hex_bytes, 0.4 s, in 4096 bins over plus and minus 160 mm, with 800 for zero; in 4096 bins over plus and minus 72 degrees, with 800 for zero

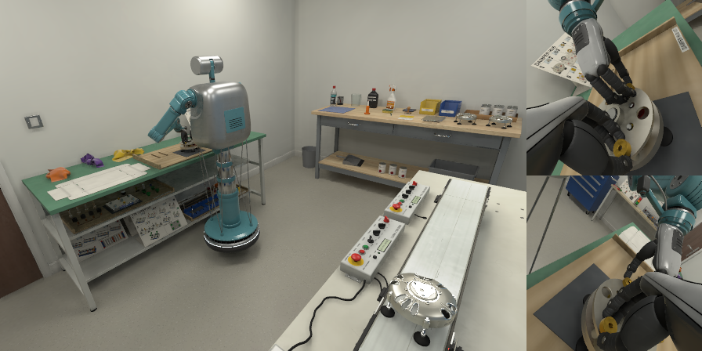R -595 636 2246, 1 100 0, -65 1 -76, 18, tips 14 28 124, 24 60 125, 7 63 125. L -672 636 2165, -1 100 0, -9 -1 -100, 18, tips 16 -29 124, 24 -63 126, 6 -60 125. Base. Camera 739, -2 41 91, 100 4 0

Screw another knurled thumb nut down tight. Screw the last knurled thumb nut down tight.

8028008027FF7FED01F588008008008008008008008008007F68008007FC7FFCF9F7F800800800800800800800800800800800800
